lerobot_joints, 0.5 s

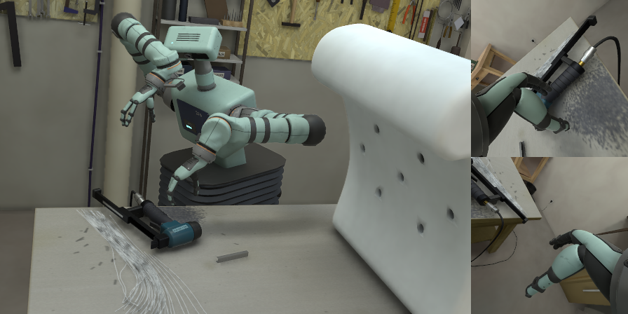R joints 157 34 -93 104 -110 93 -107, 459 90 184, 0 0 -100, 100 0 0, 81, tips 13 -10 103, 18 89 104, 3 90 105. L joints -44 108 70 106 115 -72 44, 522 417 86, -11 0 -99, -99 5 11, 64, tips 13 -1 104, 18 -77 106, 4 -78 105. Torso joints 86. Camera 1377 1440 730, -66 -66 -36, -73 67 13
{"right_j1.pos": 157.1, "right_j2.pos": 34.1, "right_j3.pos": -93.5, "right_j4.pos": 103.7, "right_j5.pos": -110.4, "right_j6.pos": 93.2, "right_j7.pos": -106.6, "right_grip.pos": 100, "right_thumb_x.pos": 12.6, "right_thumb_y.pos": -10.3, "right_thumb_z.pos": 103.3, "right_index_x.pos": 17.8, "right_index_y.pos": 89.0, "right_index_z.pos": 104.3, "right_middle_x.pos": 3.4, "right_middle_y.pos": 89.6, "right_middle_z.pos": 105.3, "left_j1.pos": -44.0, "left_j2.pos": 108.1, "left_j3.pos": 70.2, "left_j4.pos": 106.0, "left_j5.pos": 114.6, "left_j6.pos": -71.6, "left_j7.pos": 44.1, "left_grip.pos": 79, "left_thumb_x.pos": 12.7, "left_thumb_y.pos": -1.0, "left_thumb_z.pos": 104.4, "left_index_x.pos": 17.7, "left_index_y.pos": -77.2, "left_index_z.pos": 105.6, "left_middle_x.pos": 3.5, "left_middle_y.pos": -77.7, "left_middle_z.pos": 105.3, "t1.pos": 85.8}

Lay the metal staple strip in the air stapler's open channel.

{"right_j1.pos": 157.2, "right_j2.pos": 34.0, "right_j3.pos": -93.4, "right_j4.pos": 103.7, "right_j5.pos": -110.4, "right_j6.pos": 93.3, "right_j7.pos": -106.6, "right_grip.pos": 100, "right_thumb_x.pos": 12.6, "right_thumb_y.pos": -10.3, "right_thumb_z.pos": 103.3, "right_index_x.pos": 17.8, "right_index_y.pos": 89.0, "right_index_z.pos": 104.3, "right_middle_x.pos": 3.4, "right_middle_y.pos": 89.6, "right_middle_z.pos": 105.3, "left_j1.pos": -45.5, "left_j2.pos": 123.7, "left_j3.pos": 66.6, "left_j4.pos": 94.1, "left_j5.pos": 117.3, "left_j6.pos": -65.3, "left_j7.pos": 42.7, "left_grip.pos": 80, "left_thumb_x.pos": 12.8, "left_thumb_y.pos": -0.7, "left_thumb_z.pos": 104.3, "left_index_x.pos": 17.7, "left_index_y.pos": -77.2, "left_index_z.pos": 105.7, "left_middle_x.pos": 3.5, "left_middle_y.pos": -78.0, "left_middle_z.pos": 105.3, "t1.pos": 85.8}
